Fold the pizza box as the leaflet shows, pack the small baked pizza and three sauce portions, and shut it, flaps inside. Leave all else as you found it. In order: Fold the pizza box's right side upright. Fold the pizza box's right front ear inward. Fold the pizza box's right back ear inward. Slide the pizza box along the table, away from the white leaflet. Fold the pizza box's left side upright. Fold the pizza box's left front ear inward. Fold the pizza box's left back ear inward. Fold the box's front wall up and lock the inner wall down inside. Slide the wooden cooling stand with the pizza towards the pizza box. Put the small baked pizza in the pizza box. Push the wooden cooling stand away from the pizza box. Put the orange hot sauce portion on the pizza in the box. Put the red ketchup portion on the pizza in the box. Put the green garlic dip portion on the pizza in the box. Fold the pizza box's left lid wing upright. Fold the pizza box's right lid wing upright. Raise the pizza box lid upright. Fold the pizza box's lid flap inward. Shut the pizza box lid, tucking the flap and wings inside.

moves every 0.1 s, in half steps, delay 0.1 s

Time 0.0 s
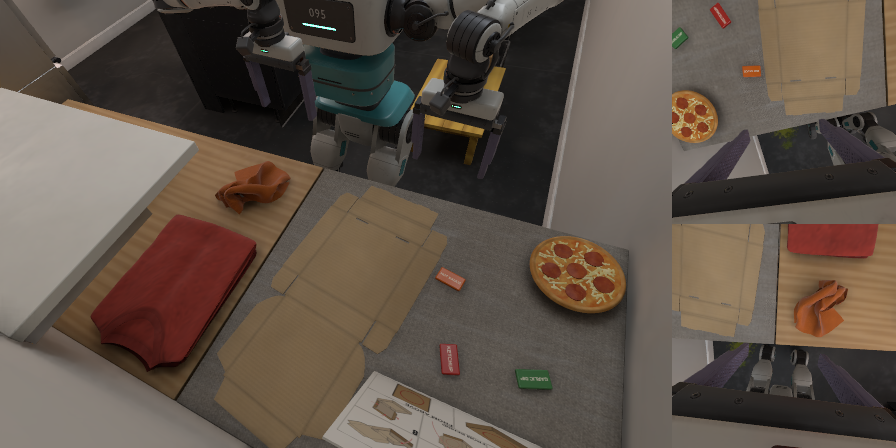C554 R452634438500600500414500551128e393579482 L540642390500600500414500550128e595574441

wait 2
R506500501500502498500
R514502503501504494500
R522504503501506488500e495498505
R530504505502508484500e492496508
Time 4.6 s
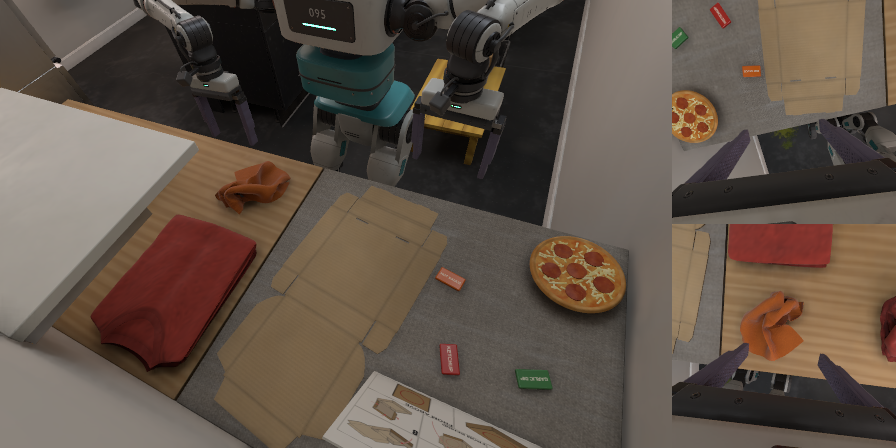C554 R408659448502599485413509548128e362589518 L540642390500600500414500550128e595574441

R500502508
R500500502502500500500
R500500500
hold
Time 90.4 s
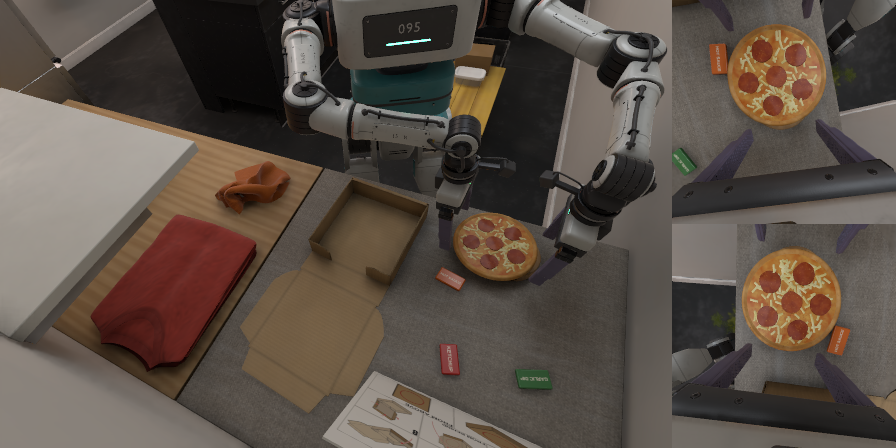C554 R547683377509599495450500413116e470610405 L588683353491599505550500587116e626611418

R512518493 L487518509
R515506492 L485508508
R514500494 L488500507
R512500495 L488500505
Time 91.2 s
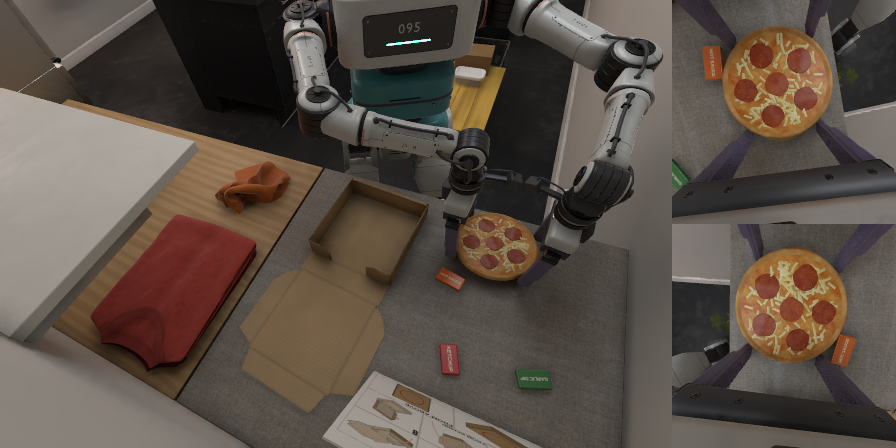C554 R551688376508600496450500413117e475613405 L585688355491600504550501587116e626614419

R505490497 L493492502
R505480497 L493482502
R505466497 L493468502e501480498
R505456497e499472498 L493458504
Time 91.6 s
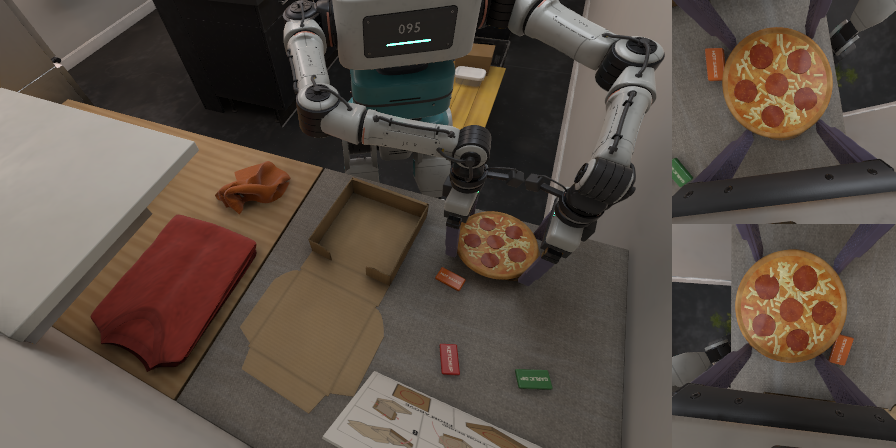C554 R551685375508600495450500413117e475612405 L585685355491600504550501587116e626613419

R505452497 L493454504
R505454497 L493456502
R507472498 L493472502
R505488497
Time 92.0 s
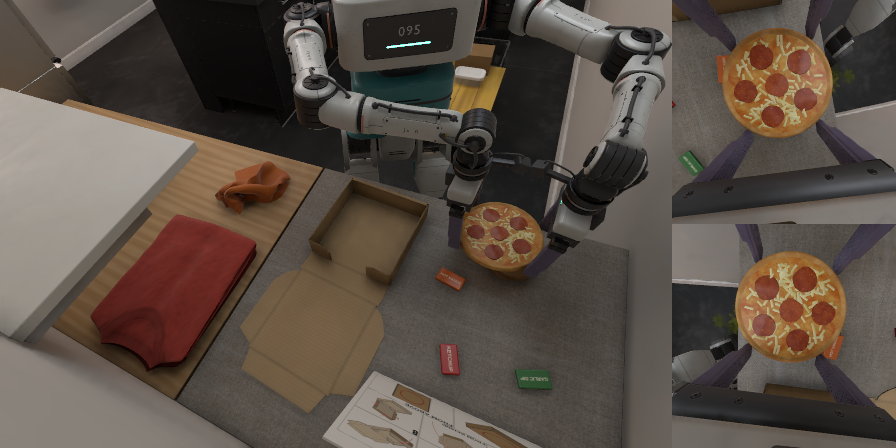C554 R551677375508600495450500413117e475607405 L585676355492600504550501587116e627609419

hold
hold
R469496506 L459498512
R436496516 L424498521
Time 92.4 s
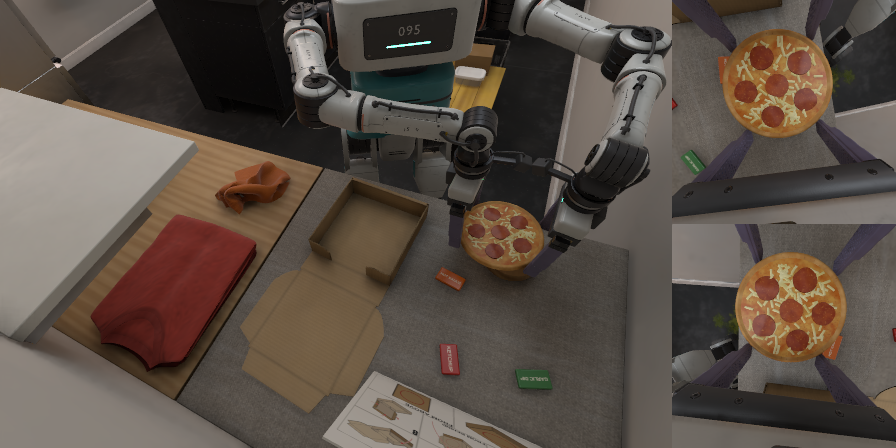C554 R550676375508600495450500413117e475606405 L584676356491600504549501587116e627608419

R421496518 L411496523502502501500e468494479
R421496516 L411496523e464492480
R423496516 L413498524e463498482
R423496516 L413498524e460502481
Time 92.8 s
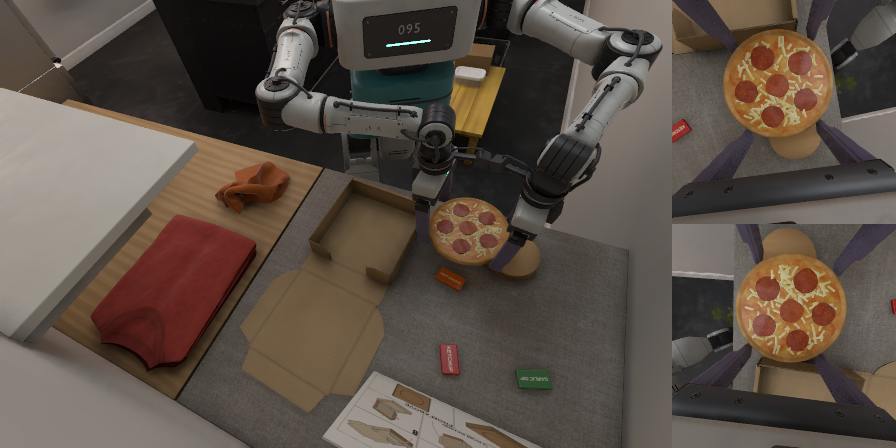C554 R533676380508600495450500413117e457605405 L566676360492600504549500587117e620607415

R421496516 L411498523e457502482
R421496518 L411496523e455498484
R422496518 L413496524e451498482
R423496516 L413496524e448500484
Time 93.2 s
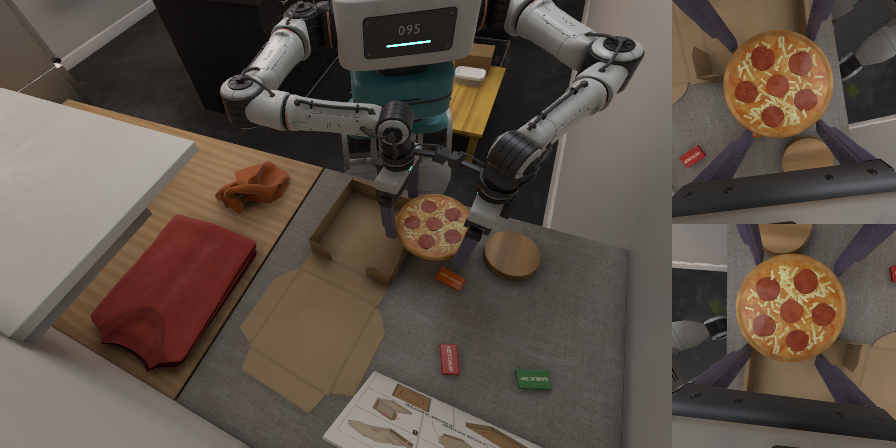C554 R515676384509600495450500413117e439605409 L548675364492600504549500587117e611607411

R423496516 L412498526e446502485
R421496516 L412498526e442502486
R423496516 L410498525e441500490
R423496516 L411498523e436502491
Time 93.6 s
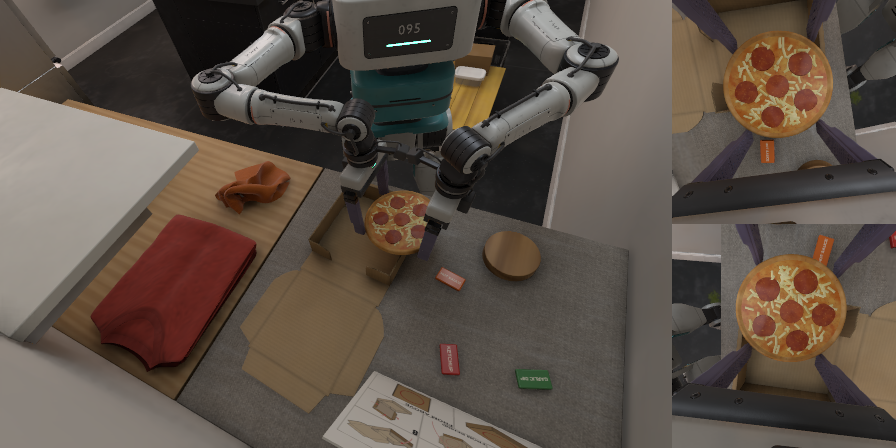C554 R497675388508600495450500413117e423605417 L530675368492600505549500587117e599607408

R423494516 L411496523e436500497
R427494515 L417496525e440498498
R456496509 L445496518
hold
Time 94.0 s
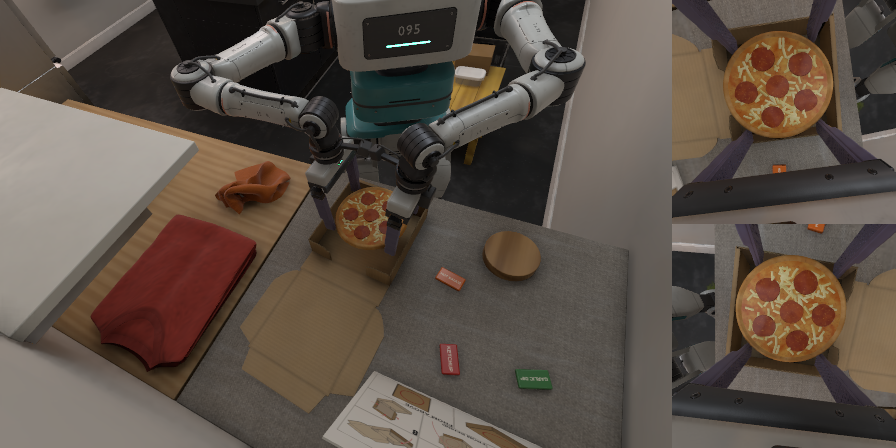C554 R480675392508600495450500413117e409605428 L513675373492600505549500587117e585607407

hold
hold
hold
hold
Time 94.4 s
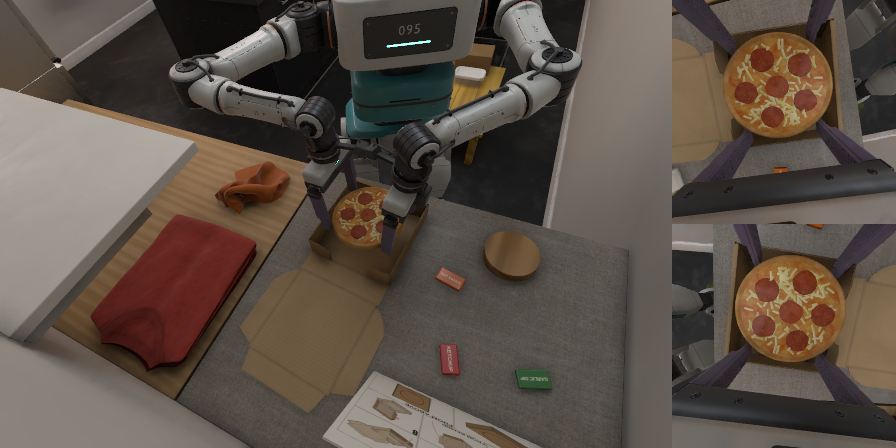C554 R480675392508600495450500413117e408605429 L513675373492600505550500587116e583606407

hold
R504512499 L493514502
R504530499 L491532504
R502542499 L493544504
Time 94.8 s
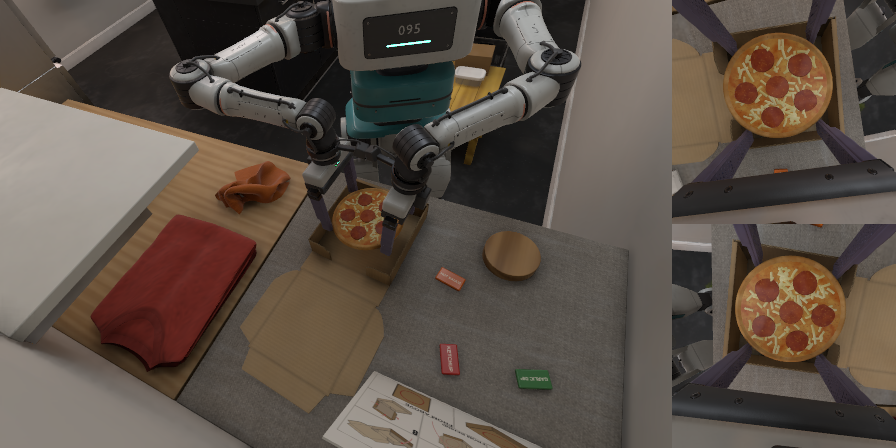C554 R480677392508600495450500414117e408606429 L512677373492600505550500587116e583607407

R505546497 L493548504
R505546497 L493548502
R505542497 L495542503
R504530499 L495532505
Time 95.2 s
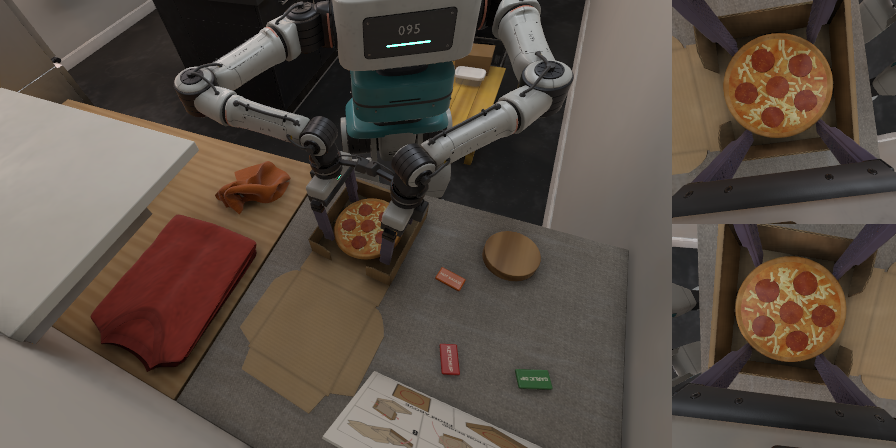C554 R480688392508600496450500413117e408610429 L512688373492600505550500587117e583613407

R504518499 L495520505
R502508499 L495510505
R503502497 L495502503
hold
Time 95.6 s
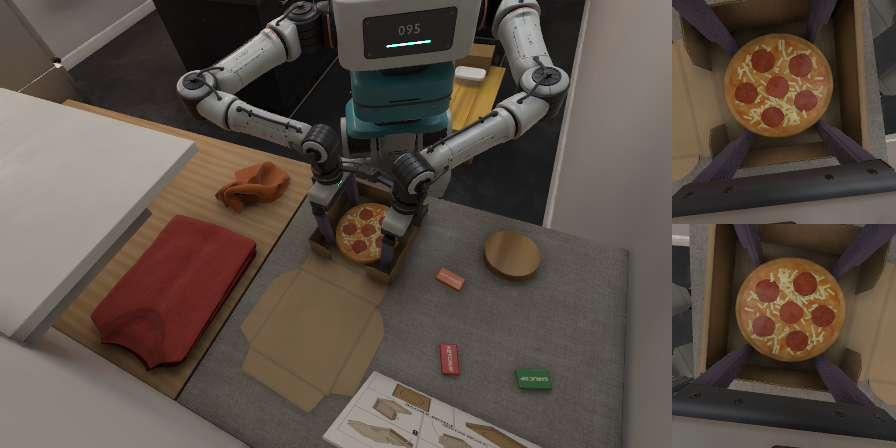C554 R480691392508600495450500413117e408612429 L512692373492600505550500587116e582616407

hold
R502500499499500498511 L496498501501502502512
L498498501
R500500500 L500498500
R498500501
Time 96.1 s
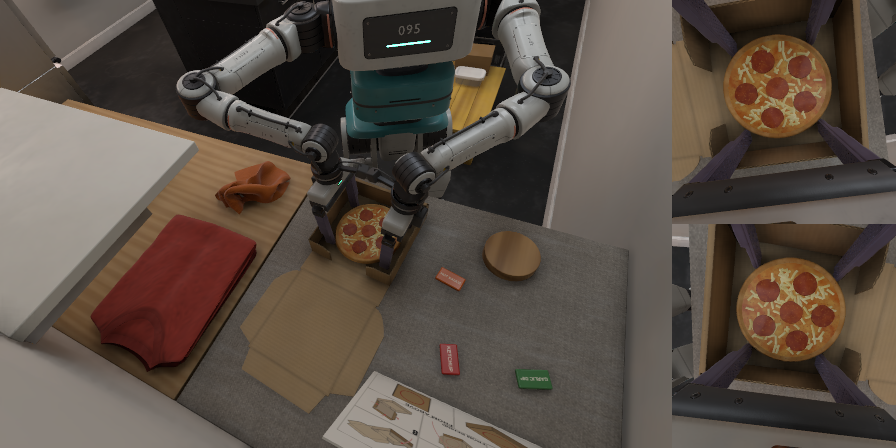C554 R480691392509599495450500414116e408612429 L512691373491599505550500586128e583616407

R493500504 L507500496
R490496506 L510498492
R492482506e494486507 L508482494
R496466501e495478505 L505466497
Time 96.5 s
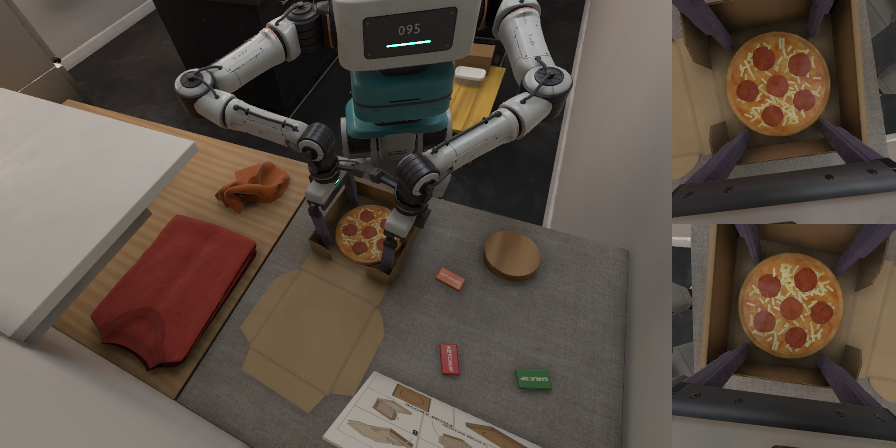C554 R479691393509599495450500413128e407612431 L513691372491599506551500586128e584616407

R498454501 L502454501
R498448501 L502448501
R498442501 L503442497
R497444503 L505444497
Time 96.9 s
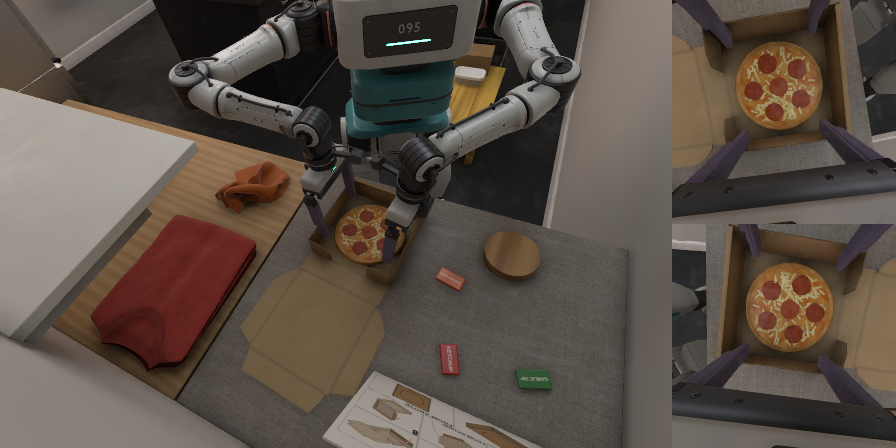C554 R478680393509599494450500413128e405608432 L514680372491599505551500586128e585611407

R498466501e499490502 L502464499e500476500
R500490500e502492499
hold
hold
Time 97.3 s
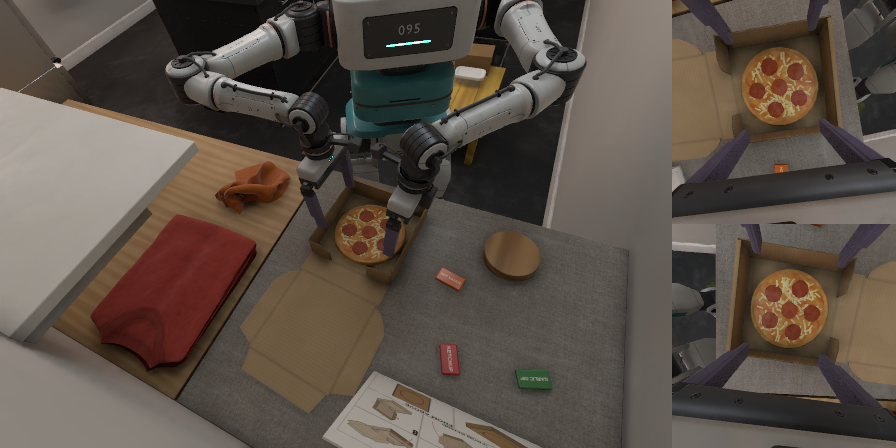C554 R478674394509599495450500413128e405605433 L515674372491599505551500586128e585607407

L541498501494498490460
L585498500487498478460
R500500500 L600496498486498475460e551474503
L598496500488498476460e550472507
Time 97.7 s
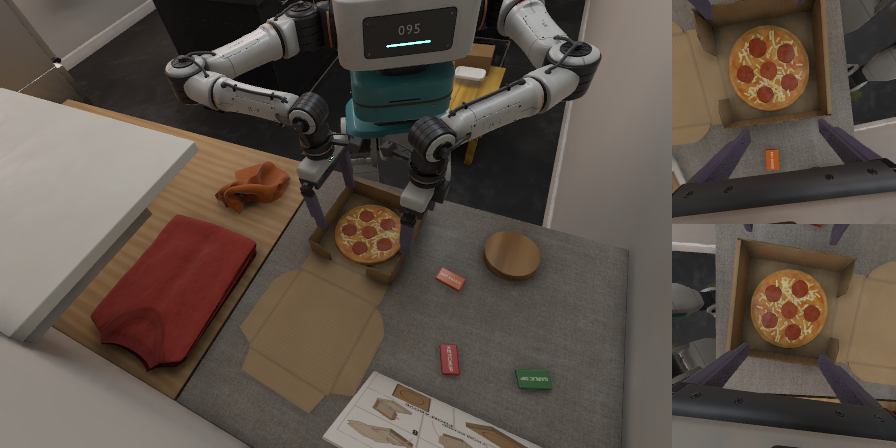C554 R478674394509599495450500413128e405604432 L527673372501600499550500587114e591605407

L598496500488498476473e547476509
L596496499488498476500e543480510
L592502498488496476500e539484510
L584516496489498478500e535496509
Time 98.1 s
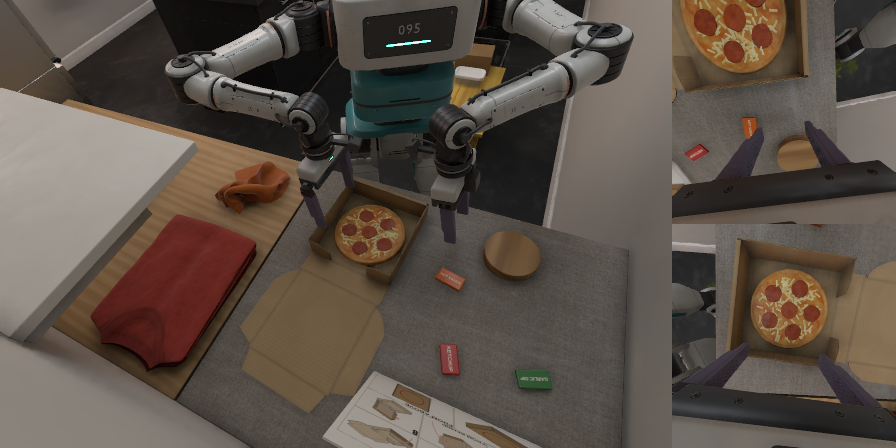C554 R478674394509599495450500413128e405604433 L548673371519598489548501588076e602599409

L562538492495500488500e524514504
L538554490499500496500e516524502
L519538493
L505514497
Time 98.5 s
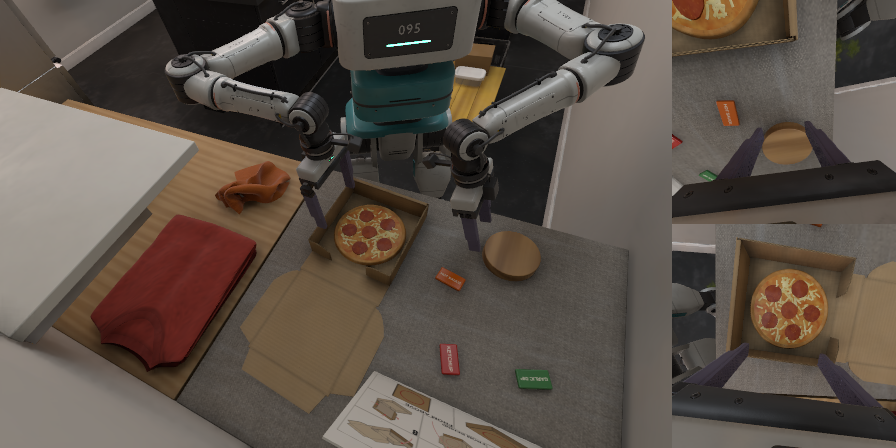C554 R478674394509599495450500413128e405604433 L560681370527595486547500588076e609601411

hold
hold
L503524497501498498500
L508546494
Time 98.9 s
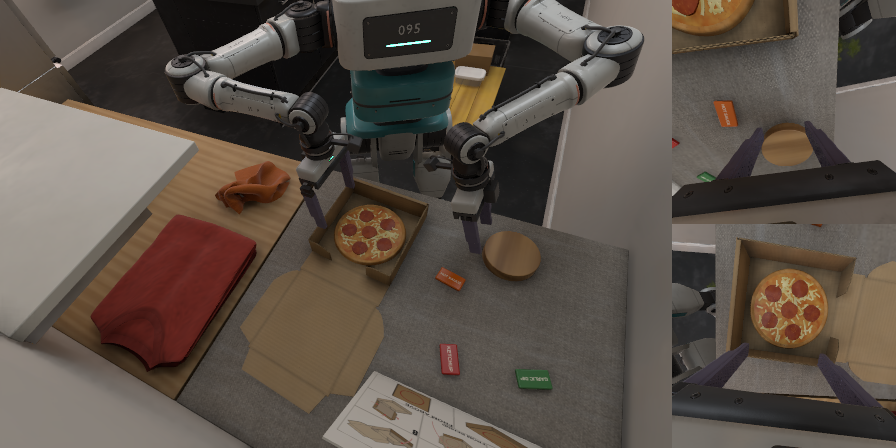C554 R478674394509599495450500413128e405604433 L560682369527595485547500588076e609602411

L515536490
L523514485
L534504482
L543502479
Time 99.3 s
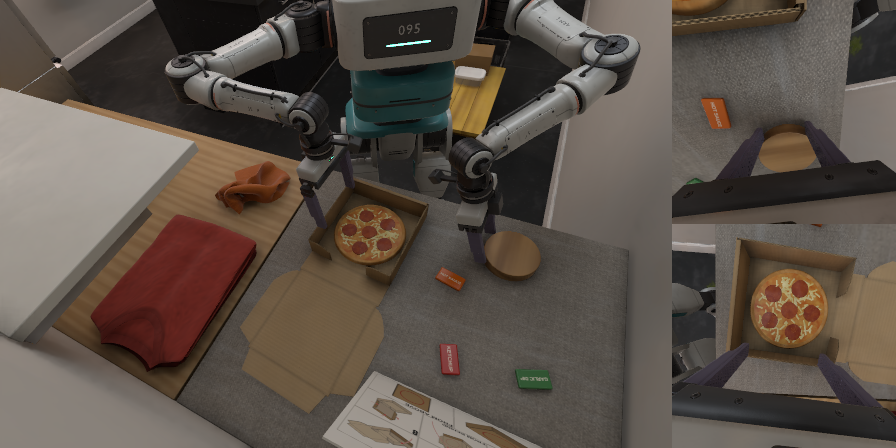C554 R478674394509599495450500413128e405604432 L564689367527595486547500588076e609606411

L551502474
L553500471
L553500471e524492511
L555500472
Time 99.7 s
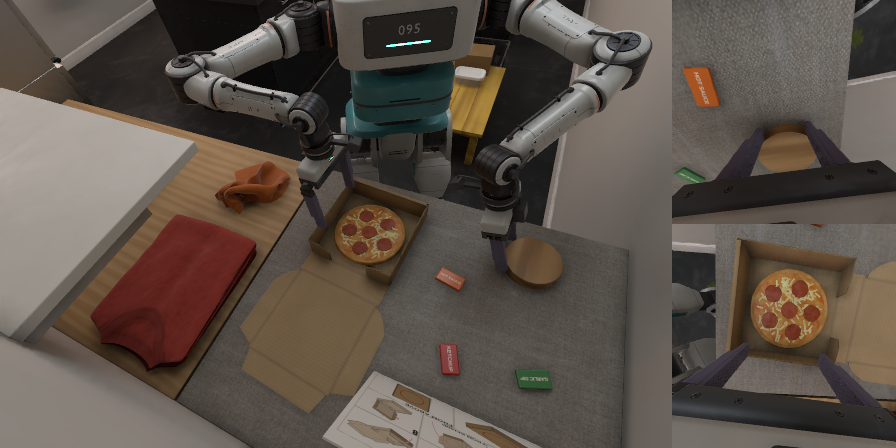C554 R478674394509599495450500413128e405604433 L576689361527595486547499588076e615606413

L555498472
L553500473
L542500476
L527498485
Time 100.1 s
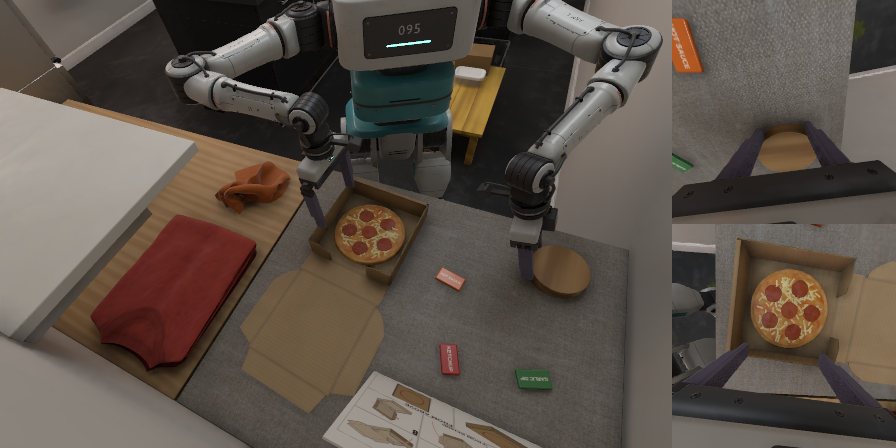C554 R478674394509599495450500413128e405604433 L587689355527595486547500588076e620606415

L505482497
L483462508
L474444514
L475438514
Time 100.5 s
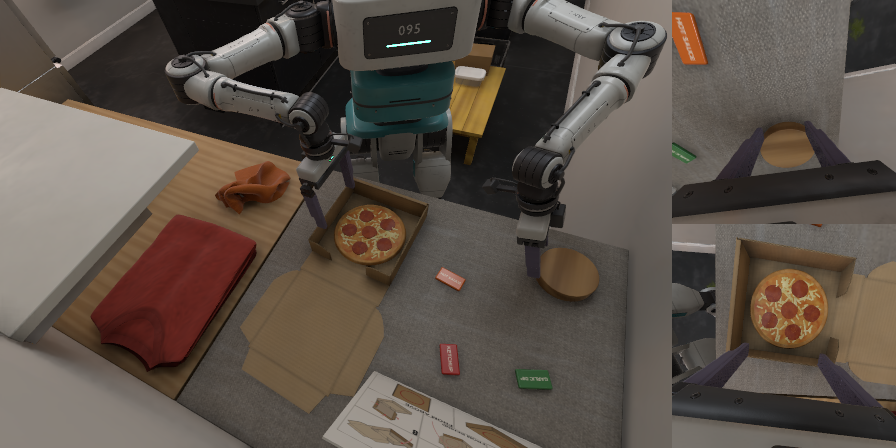C554 R478674394509599495450500413128e405604433 L587683355527595486547500588076e621604416

L485460508
hold
L500500500
hold
R498498499500504500460 L498498499499498502500
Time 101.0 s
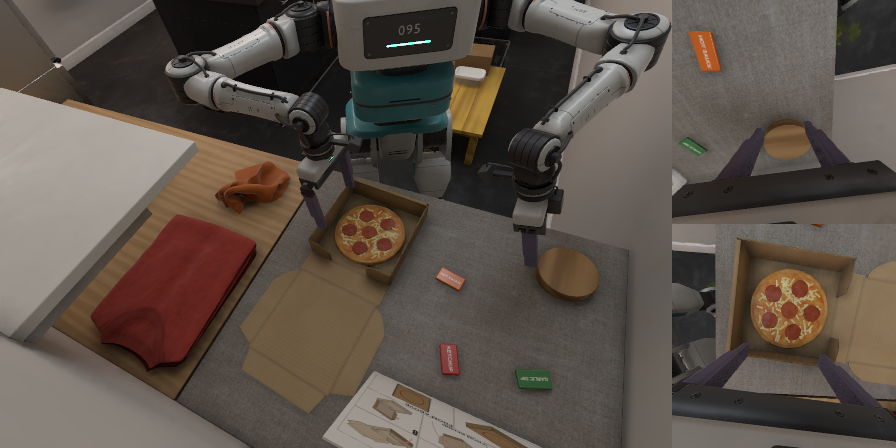C554 R478674393509599495450500413128e405604432 L585676356528595486547500588076e621600416

R487496501498516499460 L486486498498488508500
R477492502496530499460 L474476497496476514500e494488498
R472490503494536498500 L466482497496470515500e492490498
R470492502494536498500 L464494496495470517500
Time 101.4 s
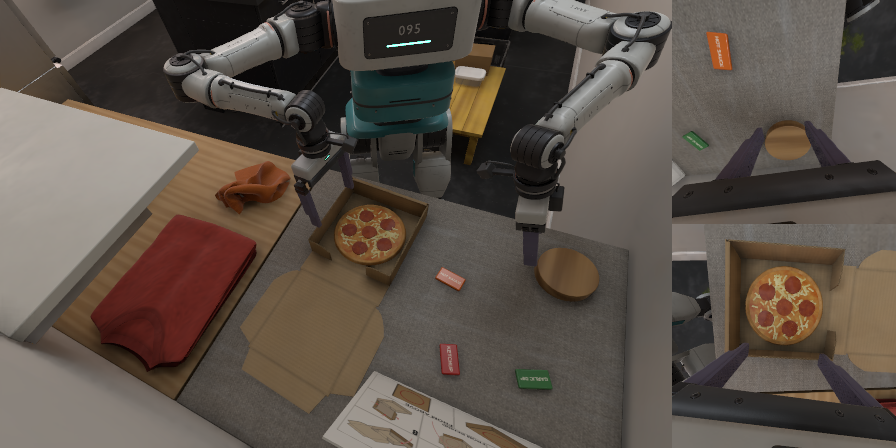C554 R475673394509599492440499420128e403604435 L582673356523596487538504592076e620599416

R471492500494536500460 L464500494497470518500
R471490500494536500464 L464500494497470518500
R470492502494536498500 L464500494495470517500
R472492505494536498500 L464498494495470517500
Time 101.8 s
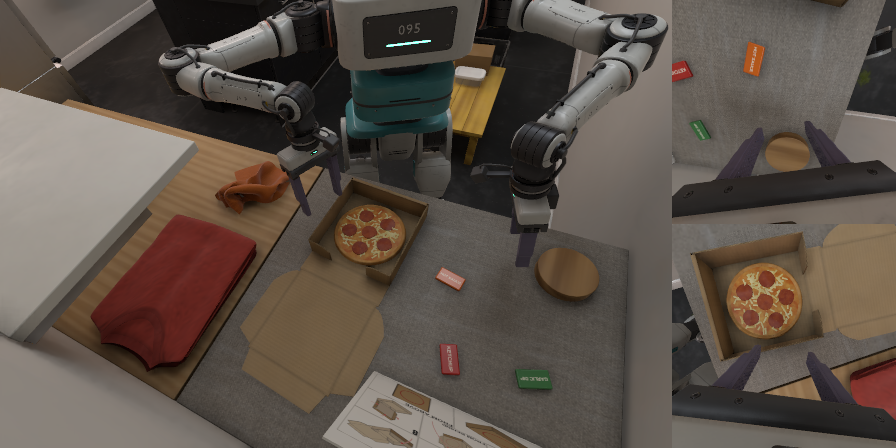C554 R468671394506599485420496441073e399604441 L574673355513598488514510599076e619600415

R472492503494536498500 L466498495495468517500
R470490502494536498500 L466498495495468519500
R470490502494536498500 L464500494497470520500
R470490502494536498500 L465498492497470518500
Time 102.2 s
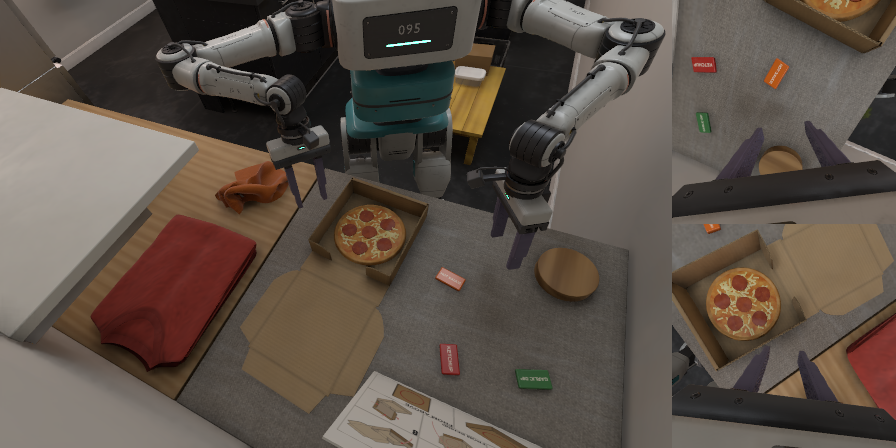C554 R462669395503598479406495466052e395604447 L566672354503599486488514598076e618602414

R470492502494536498500 L465498492495470517500e500500500
R470492504494536500500 L464498494495470517500
R470490504494536500500 L464498494495470517500
R470490502494534498500 L465498492495470517500
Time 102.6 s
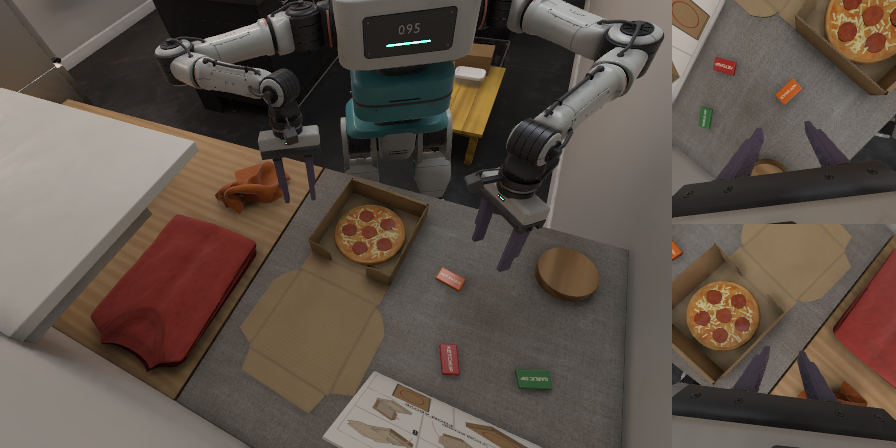C554 R455667395497597474400495494052e393604452 L558672352493598483463513592076e618603414

R468492504494536498500 L465498492497470520500
R470492504494536498500 L467498493497470520500
R470490504494536498500 L467498491495470517500
R470490504494536498500 L467500491495468517500
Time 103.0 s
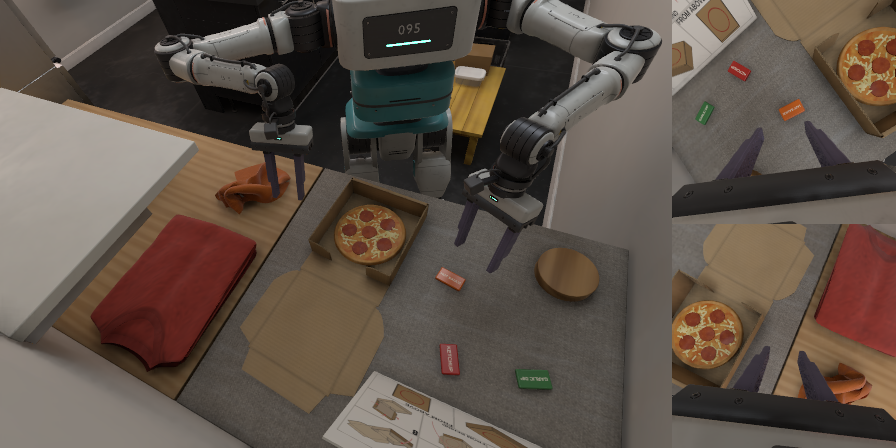C554 R448665396491595471402497522052e391605456 L550671351483596477441509580076e619605414

R470492504494536498500 L465508492495468517500
R472492505496532501500 L469522494495472517500e499512498
R483496502498520501500 L476550496498480514500e498522499
R494498500 L486566496498488508500
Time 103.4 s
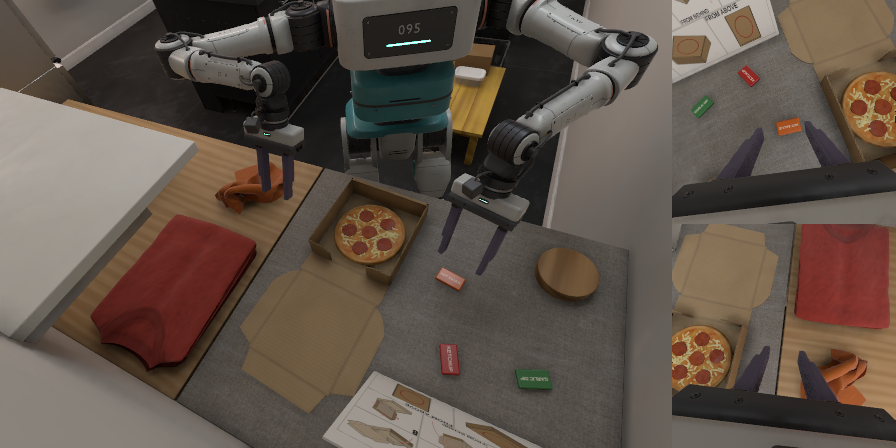C554 R442663397484594471412500547052e391605459 L542673349477592469423503564076e618607414

L494546498
L498514499
hold
hold
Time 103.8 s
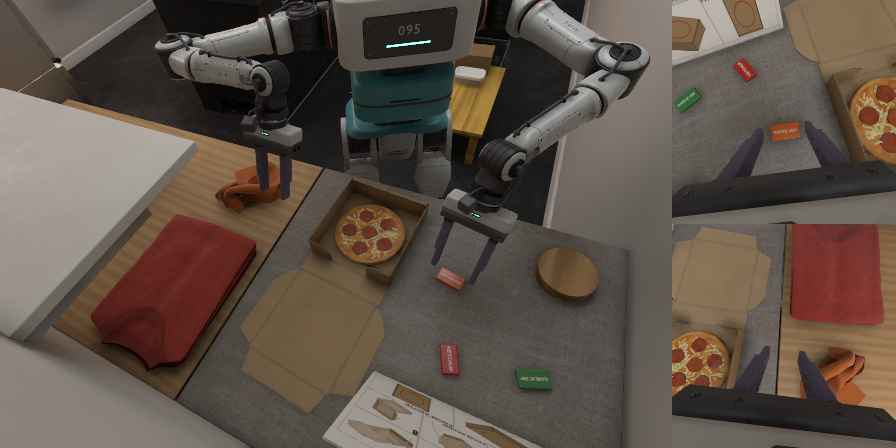C554 R441662397482594471413499550052e391605459 L540683348476591467420501560076e617612414

L499522498
L499542498
L499540498
L500528500
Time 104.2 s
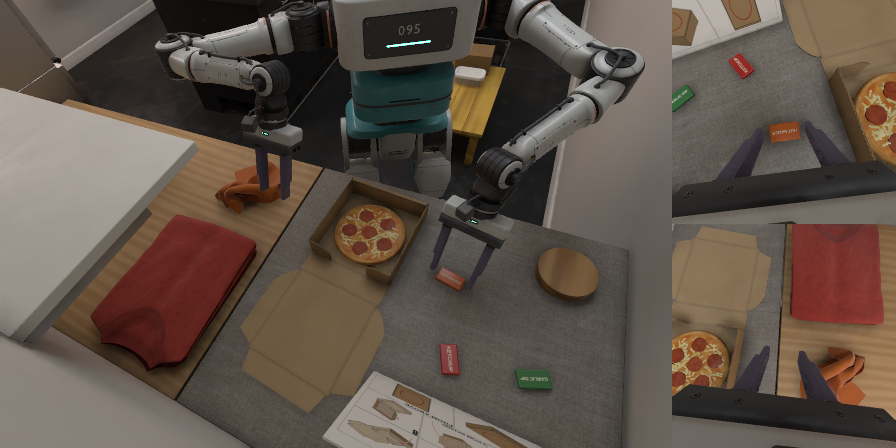C554 R441663397482594471413499550052e391605459 L540689348476591467420500560076e617615414

L500514500
hold
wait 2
L500500500500500500481
hold
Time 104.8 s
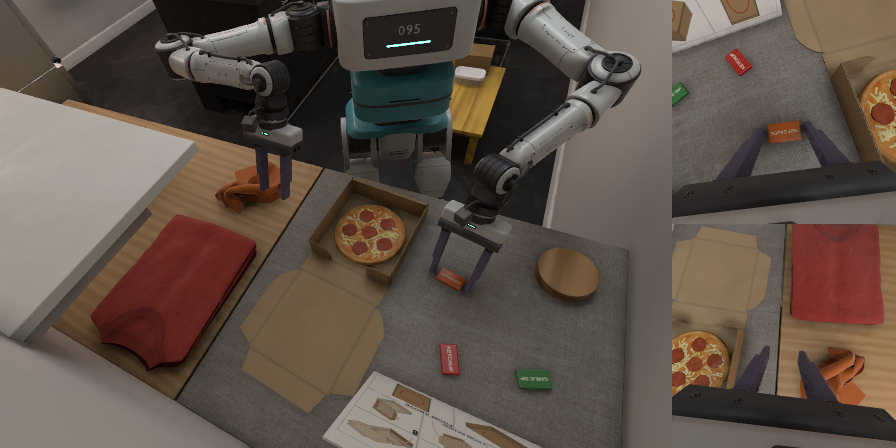C554 R441663397482594471413499550052e391605459 L540691348476591467420501560076e616617414

hold
hold
L500500500500500500496
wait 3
L500464500
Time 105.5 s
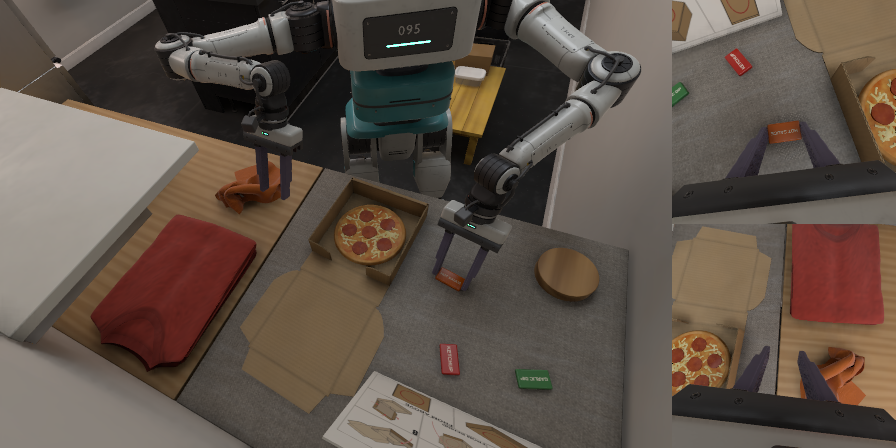C554 R441663397482594471413499550052e391605459 L540691348476591467420501560060e616617414

L498428501
L487416509e502456499
L471426517502500501500e489458493
L446454531e474470489
